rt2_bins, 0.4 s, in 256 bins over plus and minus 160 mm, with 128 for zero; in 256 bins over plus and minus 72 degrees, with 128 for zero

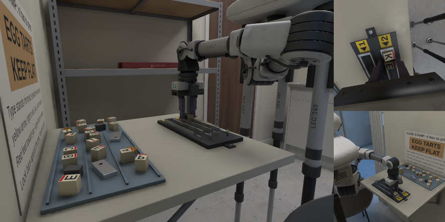R 516 -80 37, 1 0 -100, -100 0 -1, 35. Base. Camera 913 515 194, -45 -87 -20, -88 47 -2

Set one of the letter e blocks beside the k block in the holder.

0 129 129 144 128 128 129 174 128 128 128
